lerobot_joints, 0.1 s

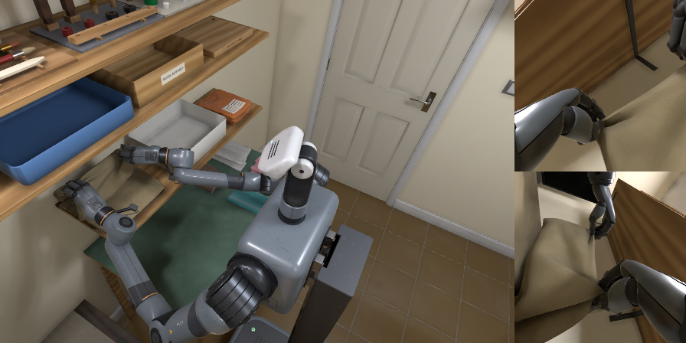R joints 29 26 -29 90 -6 -7 -14, 747 -85 518, 97 -1 -23, 13 85 51, 0, tips 17 46 123, 25 63 124, 6 60 126, -13 54 121. L joints 26 20 -20 80 -94 -24 116, 749 133 520, 95 -1 -32, -32 0 -95, 0, tips 17 -54 118, 25 -66 124, 6 -63 124, -14 -61 121. Torso joints 869. Base. Camera -76 490 1365, 30 -64 -71, -87 -48 7
{"right_j1.pos": 29.0, "right_j2.pos": 25.5, "right_j3.pos": -28.7, "right_j4.pos": 90.4, "right_j5.pos": -6.3, "right_j6.pos": -7.1, "right_j7.pos": -14.2, "right_grip.pos": 0, "right_thumb_x.pos": 16.9, "right_thumb_y.pos": 45.9, "right_thumb_z.pos": 122.8, "right_index_x.pos": 24.9, "right_index_y.pos": 62.5, "right_index_z.pos": 124.4, "right_middle_x.pos": 5.6, "right_middle_y.pos": 60.4, "right_middle_z.pos": 125.7, "right_ring_x.pos": -13.2, "right_ring_y.pos": 53.8, "right_ring_z.pos": 121.3, "left_j1.pos": 25.7, "left_j2.pos": 19.7, "left_j3.pos": -20.1, "left_j4.pos": 79.6, "left_j5.pos": -93.6, "left_j6.pos": -24.4, "left_j7.pos": 116.4, "left_grip.pos": 0, "left_thumb_x.pos": 16.7, "left_thumb_y.pos": -53.5, "left_thumb_z.pos": 117.9, "left_index_x.pos": 25.2, "left_index_y.pos": -65.7, "left_index_z.pos": 124.2, "left_middle_x.pos": 5.6, "left_middle_y.pos": -63.2, "left_middle_z.pos": 124.5, "left_ring_x.pos": -13.8, "left_ring_y.pos": -60.5, "left_ring_z.pos": 120.8, "t1.pos": 868.9, "forward.pos": 0.0, "left.pos": 0.0, "turn_left.pos": 0.0}

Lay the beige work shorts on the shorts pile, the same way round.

{"right_j1.pos": 28.2, "right_j2.pos": 29.1, "right_j3.pos": -31.0, "right_j4.pos": 94.7, "right_j5.pos": -3.9, "right_j6.pos": -11.9, "right_j7.pos": -11.5, "right_grip.pos": 0, "right_thumb_x.pos": 21.5, "right_thumb_y.pos": 76.5, "right_thumb_z.pos": 106.1, "right_index_x.pos": 23.2, "right_index_y.pos": 44.3, "right_index_z.pos": 117.1, "right_middle_x.pos": 5.6, "right_middle_y.pos": 47.9, "right_middle_z.pos": 120.4, "right_ring_x.pos": -13.2, "right_ring_y.pos": 54.2, "right_ring_z.pos": 120.9, "left_j1.pos": 22.3, "left_j2.pos": 17.1, "left_j3.pos": -18.6, "left_j4.pos": 83.3, "left_j5.pos": -89.0, "left_j6.pos": -22.9, "left_j7.pos": 108.2, "left_grip.pos": 0, "left_thumb_x.pos": 20.5, "left_thumb_y.pos": -68.5, "left_thumb_z.pos": 109.4, "left_index_x.pos": 24.3, "left_index_y.pos": -49.7, "left_index_z.pos": 118.6, "left_middle_x.pos": 5.6, "left_middle_y.pos": -54.3, "left_middle_z.pos": 120.7, "left_ring_x.pos": -13.9, "left_ring_y.pos": -60.5, "left_ring_z.pos": 120.9, "t1.pos": 869.0, "forward.pos": -0.2, "left.pos": 0.0, "turn_left.pos": 0.0}
